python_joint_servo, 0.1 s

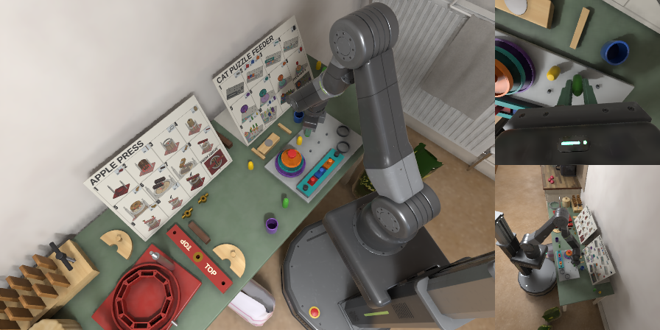R joints -9 49 101 0 30 -42, 493 3 51, 0 0 -100, 77 -63 0, 19. Torso joints 434. Base. Camera -38 448 1068, 43 -15 -89, -39 -92 -3
arm.servo_j([-0.157, 0.860, 1.766, 0.002, 0.515, -0.731])
arm.gripper.move(0.019)
torso.move(0.434)
base.move(0.000, 0.000, 0.000)

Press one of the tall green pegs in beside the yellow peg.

arm.servo_j([-0.157, 0.859, 1.766, 0.004, 0.517, -0.731])
arm.gripper.move(0.030)
